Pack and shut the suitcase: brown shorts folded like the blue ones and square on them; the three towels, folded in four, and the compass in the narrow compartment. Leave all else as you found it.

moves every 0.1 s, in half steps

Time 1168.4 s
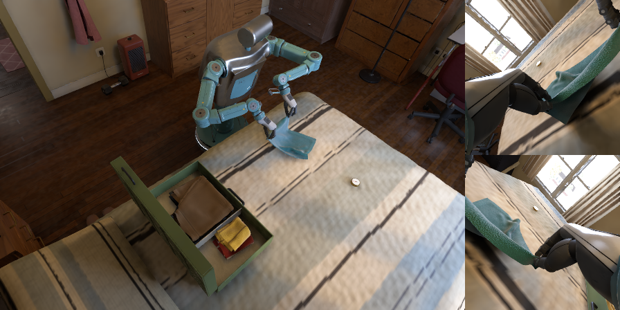C552 R576815530513599492582485446001t514537624i520554626m504552625e480788534 L611815576511599489432515572000t517462625i523446626m504449624e646764645

R522452493496502494500 L533452484494508496500e513468525
R520452493496502494500 L533452484494508496500
R520452491496502494500 L533452484494508496500
R522452491496504496500 L531452484496508496500
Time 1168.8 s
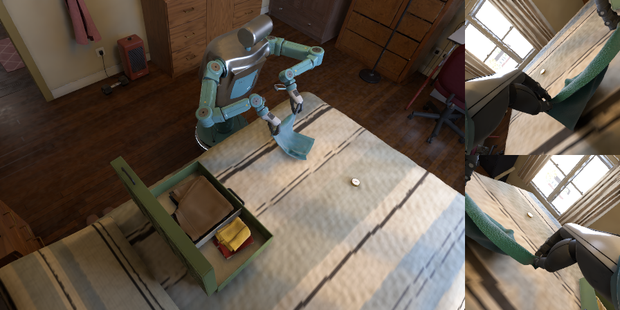C552 R581805528517598489581479445001t514537624i520554626m504552625e484786533 L618805572513598484437520575000t518462625i523446626m504449624e649759650

R522452491496504496500 L533452484496508496500
R522450491496504494500 L533452484494508496500
R522452493496504494500 L533452484494508496500
R522452493496504494500 L531452484494508496500e507478522
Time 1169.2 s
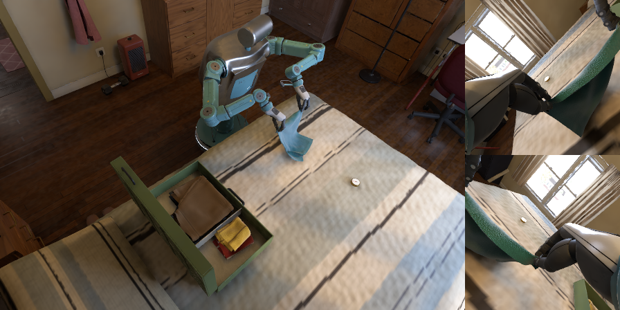C552 R586795526520597486579475443001t514537624i520554626m504552625e491783531 L625795568515597481442524578000t518461625i523446626m504449624e650755654

R522452491496502494500e526476495 L533452484494508496500
R523452489496502496500e526474495 L533452484494508496500
R525454489496504496500e528476497 L533452482494508498500
R525454487496504494500 L533454480494506498500
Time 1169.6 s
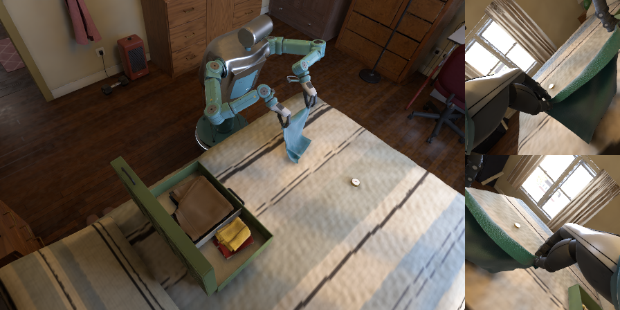C552 R591785524523596483576471442001t514537624i520554626m504552625e497778531 L632785565516596476448529580000t518461625i523446626m504449624e651751658

R527454485496504494500 L533454480494504496500
R529454481496504496500 L533456480494502496500
R529454481494502496500 L533456478494502498500
R529454483494502496500 L531454478494504498500
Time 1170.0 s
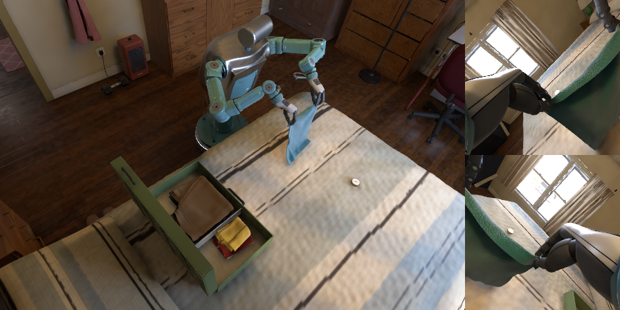C552 R598774520526594479574466442001t514537624i520554626m504552625e504773531 L640774559518594471450534580000t518461625i523446626m504449624e651749659

R527454483496504494500 L531452478496504496500
R529454483496504494500 L533454480496504496500
R529456481496502496500 L533454480494504498500e494482498
R529454481496502496500 L533456480494504498500
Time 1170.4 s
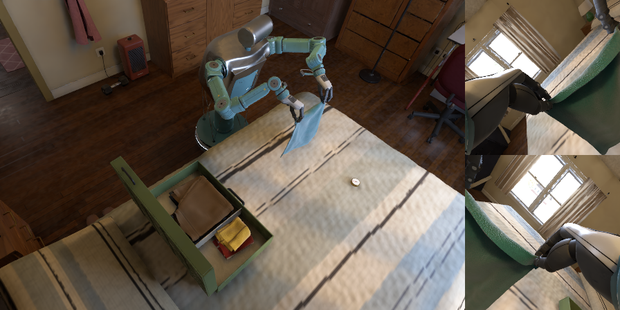C552 R603765516529593477572463441000t514538624i520554626m504552625e510768532 L646765555519593469453536581000t518461625i523446626m504449624e650746658

R527456483496504496500 L533456480494502496500
R523464487496504496500 L527462481494502498500
R517472489496502496500 L521472485496502498500
R508484494 L510486493
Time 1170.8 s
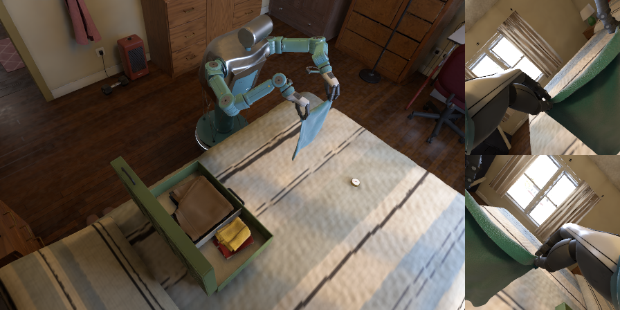C552 R608757513531592474569460440000t514538624i520554626m504552625e516763534 L652757551520592465455540580000t518461625i523446627m504449624e648744656

L502494498
R500500500
hold
hold
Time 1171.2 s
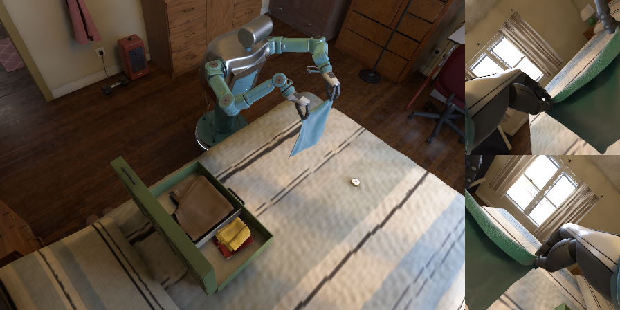C552 R609756513531591474569459440000t514538624i520554626m504552625e516763534 L652756551520592465456540580000t518461625i523446627m504449624e648743656

hold
hold
hold
hold
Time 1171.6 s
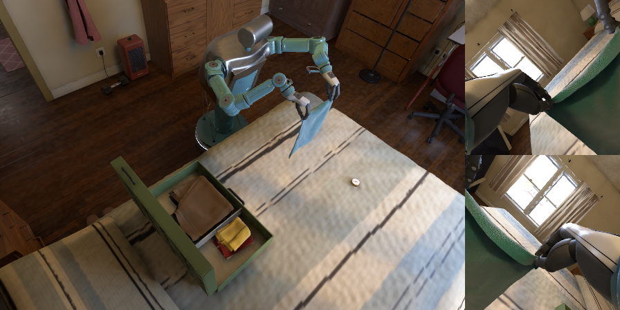C552 R609757513531591474569459440000t514538624i520554626m504552625e516763534 L652756551520592465456540580000t518461625i523446627m504449624e648743656

hold
hold
hold
hold
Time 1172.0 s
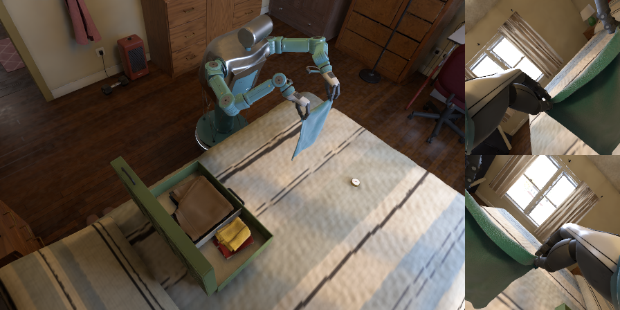C552 R609757513531591474569459440000t514538624i520554626m504552625e516763534 L652756551520592465455540580000t518461625i523446627m504449624e648744656

hold
hold
hold
hold
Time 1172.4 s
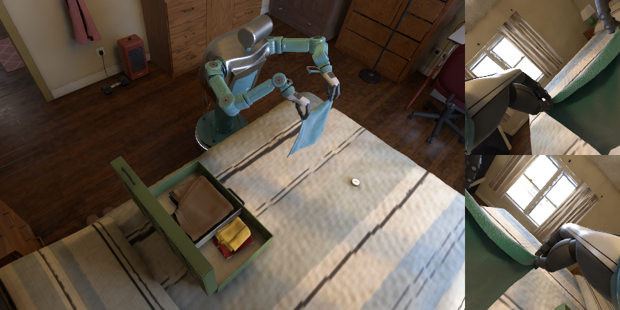C552 R609757513531591474569459440000t514538624i520554626m504552625e516763534 L652756551520592465455540580000t518461625i523446627m504449624e648744656

hold
hold
hold
hold
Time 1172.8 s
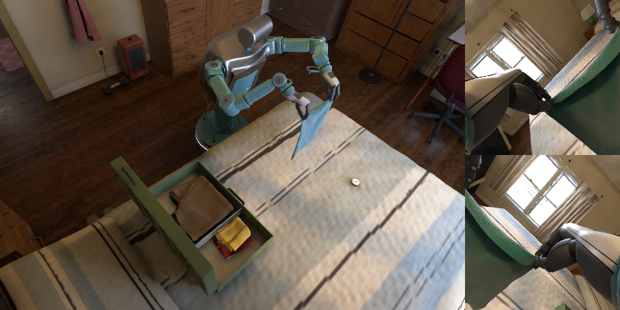C552 R609757513531591474569459440000t514538624i520554626m504552625e516763534 L652756551520592465455540580000t518461625i523446627m504449624e648744656

hold
hold
hold
hold
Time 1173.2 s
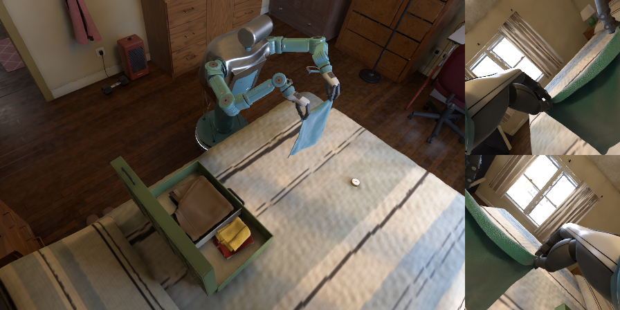C552 R609757513531591474569459440000t514538624i520554626m504552625e516763534 L652756551520592465455540580000t518461625i524446627m504449624e648744656

hold
hold
hold
hold
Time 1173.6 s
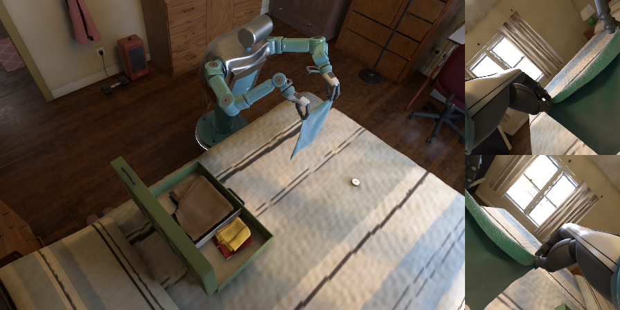C552 R609757513531591474569459440000t514538624i520554626m504552625e516763534 L652756551520592465455540580000t518461625i524446627m504449624e648744656

hold
hold
hold
hold
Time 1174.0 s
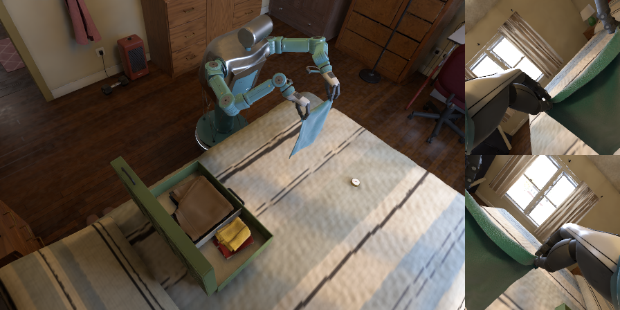C552 R609757513531591474569459440000t514538624i520554626m504552625e516763534 L652756551520592465455540580000t518461625i524446627m504449624e648744656

hold
hold
hold
hold
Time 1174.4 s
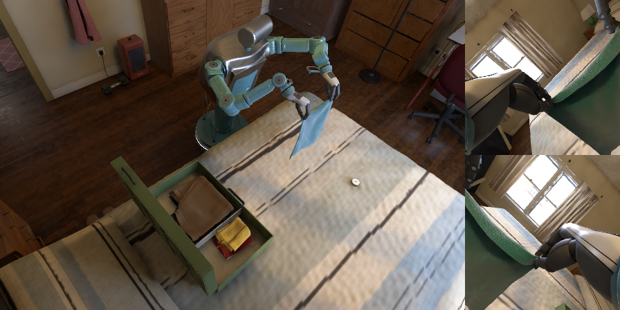C552 R609757513531591474569459440000t514538624i520554626m504552625e516763534 L652756551520592465455540580000t518461625i524446627m504449624e648744656

hold
hold
hold
hold
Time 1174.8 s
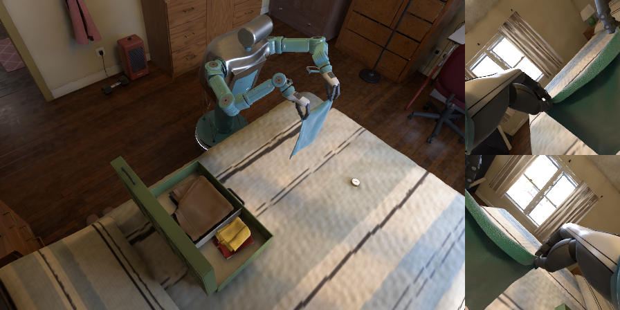C552 R609757513531591474569459440000t514538624i520554626m504552625e516763534 L652756551520592465455540580000t518461625i524446627m504449624e648744656

hold
hold
hold
hold
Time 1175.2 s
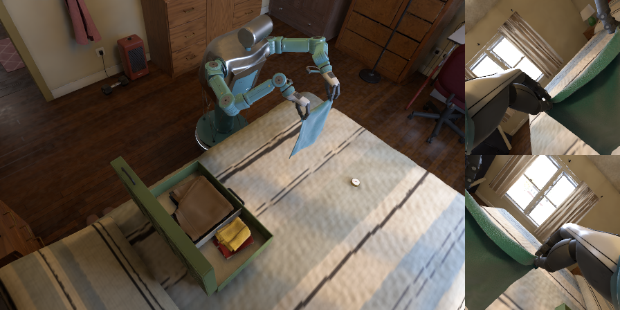C552 R609757513531591474569459440000t514538624i520554626m504552625e516763534 L652756551520592465455540580000t518461625i524446627m504449624e648744656

hold
hold
hold
hold
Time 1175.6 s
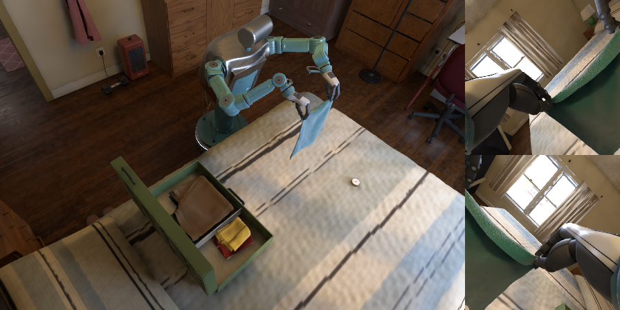C552 R609757513531591474569459440000t514538624i520554626m504552625e516763534 L652756551520592465455540580000t518461625i524446627m504449624e648744656

hold
hold
hold
hold
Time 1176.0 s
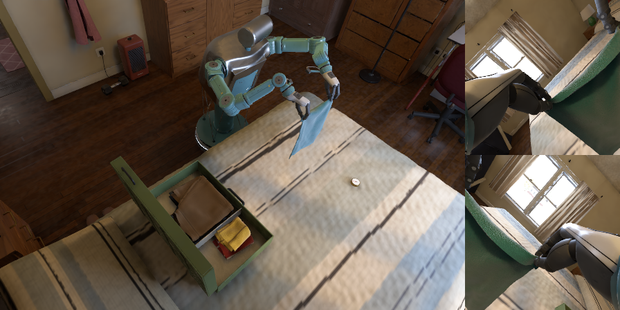C552 R609757513531591474569459440000t514538624i520554626m504552625e516763534 L652756551520592465455540580000t518461625i524446627m504449624e648744656

hold
hold
hold
hold
hold
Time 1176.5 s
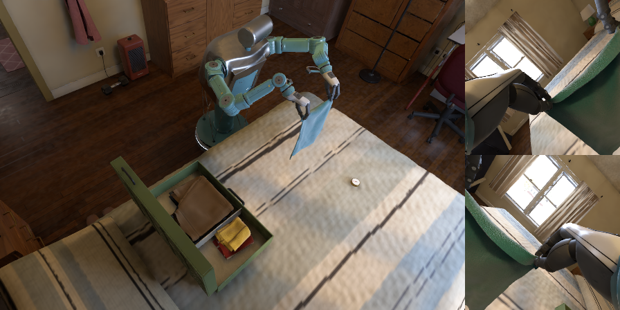C552 R609757513531591474569459440000t514538624i520554626m504552625e516763534 L652756551520592465455540580000t518461625i524446627m504449624e648744656

hold
hold
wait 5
R506506492 L508506492
R515512483 L515514483498500500500
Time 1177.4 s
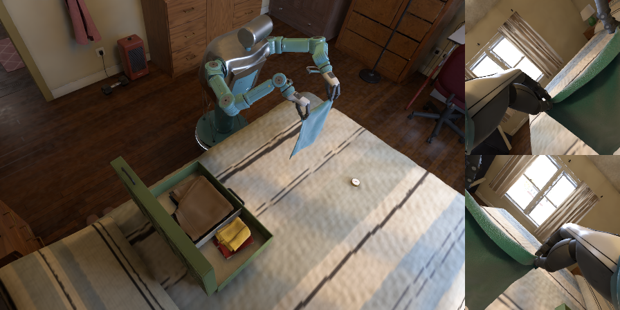C552 R609757512531591474569459440000t514538624i520554626m504552625e516763534 L653757550520591465455540580000t518461625i524446627m504449624e648744655

R523522473 L523522475
R528526467498500498500 L528526469498500498500
R528526465 L530528467496500498500
R528526465496500498500e512506505 L532528466
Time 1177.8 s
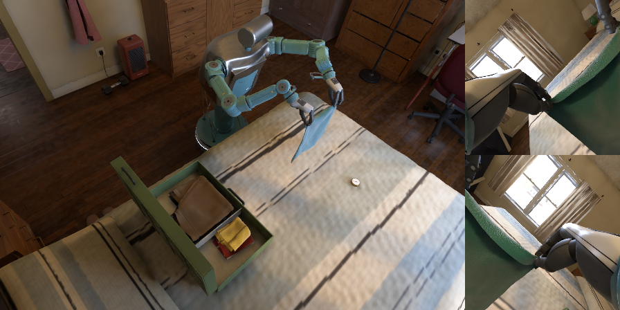C552 R614762506532591473569459441000t514538624i520554626m504552625e519765535 L658762544521591464456542579000t518461625i524446627m504449624e647748651

R530528465e514508507 L532528466496500498500
R528528469498502496500e516508507 L528528469
R515532485500500498500 L515530485500500500500
R498532500502500502500 L500532502502500502500
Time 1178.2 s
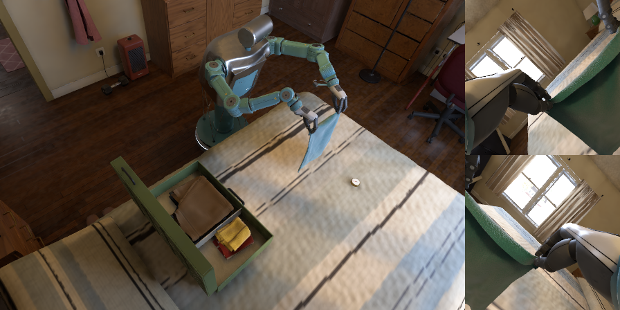C552 R620768500533590472568457441000t514538624i520554626m504552625e522767536 L664768538521590463456543579000t518461625i524446627m504449624e646751647

R485534515504500504500 L485536515504500502500
R479536523504500506500 L479538523506500504500e513508521
R473534529504500506500 L475534529508500504500e513502525
R470528533506500504500 L470526533e513502525
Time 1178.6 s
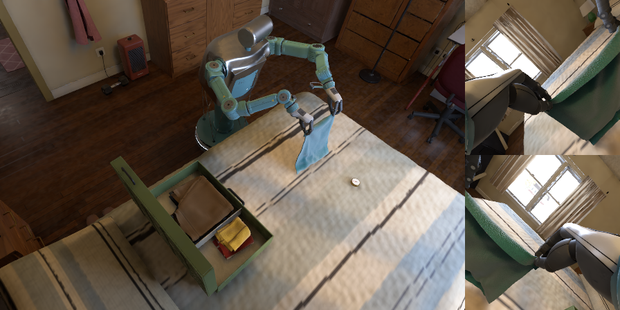C552 R615776504529592474570461440000t514538624i520554626m504552625e518772534 L659776543519592466455539580000t518461625i524446627m504449624e648753651

R470524535506500504500 L468522536506500502500e513504527
R470524537504500506500 L468524536506500504500e511502523
R470526537504500506500 L470526535506502504500
R468524534504500504500 L470524535506502504500
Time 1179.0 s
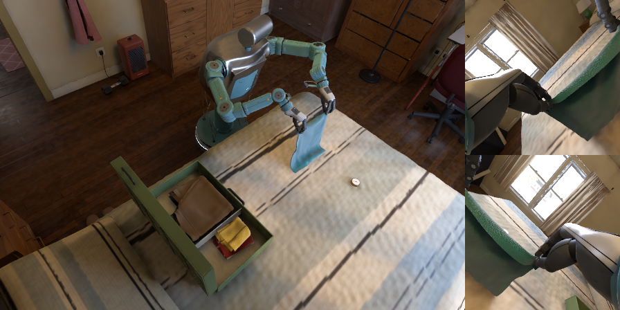C552 R610780511527594477571465439001t514538624i520554626m504552625e512775533 L654780550517593469454536581000t518461625i523446627m504449624e651754656

R468524534506500504500 L468526534506500504500
R470524535506500506500 L468526534508500502500
R472528533506500506500 L472528533508500502500
R472530533506500506500 L472528533508500504500
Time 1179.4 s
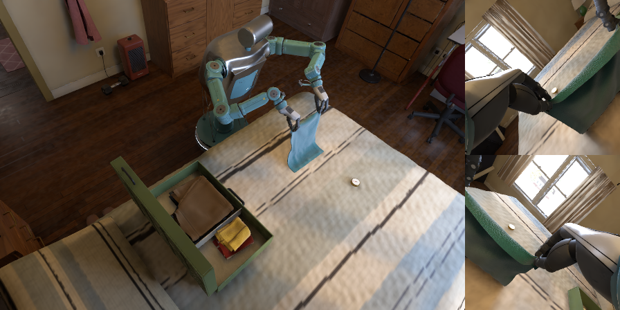C552 R602786520523595480572470437001t514537624i520554626m504552625e508778532 L646786558515595473454531583000t518461625i523446626m504449624e653756660

R472532531506500506500 L472530531506500504500
R472530531506500506500e480506497 L472532531506500504500
R472532533506500506500 L470532531508500504500
R472530533504500506500 L472532533508500504500e503502512
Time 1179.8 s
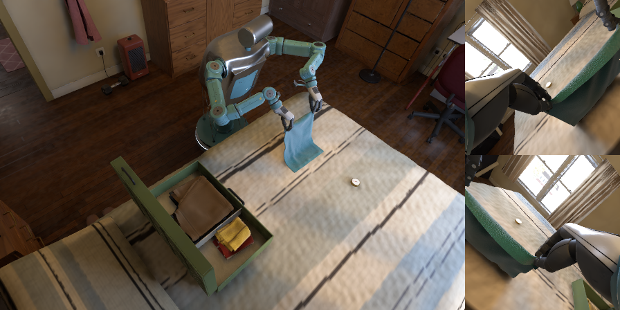C552 R596793527519597484573475436001t514537624i520554626m504552625e504781532 L640793565512597478453525584000t518461625i523446626m504449624e654758663

R472530531504500506500 L472530533508500504500
R472530531506500506500t503520493 L472530531508500504500
R472532531506500506500 L472532531508500504500
R472532533506500506500 L472532531506500502500
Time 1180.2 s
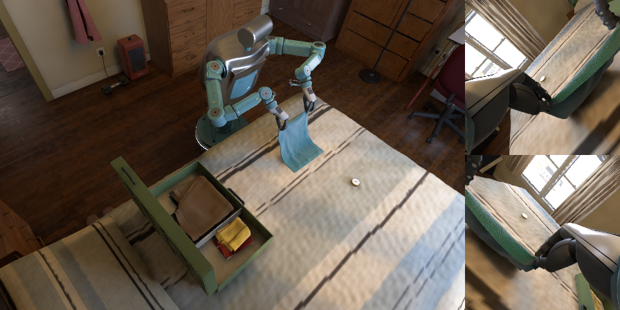C552 R591799532516598486574479436001t514537624i520554626m504552625e500784532 L635799571510598482452520585000t518461625i523446626m504449624e655759665

R472530533506500506500 L472530533506500502500
R472530533506500506500 L470530533508500504500
R472532531506500506500 L470532531508500504500
R472532531506500506500m501493497 L472532531508500504500e502504504
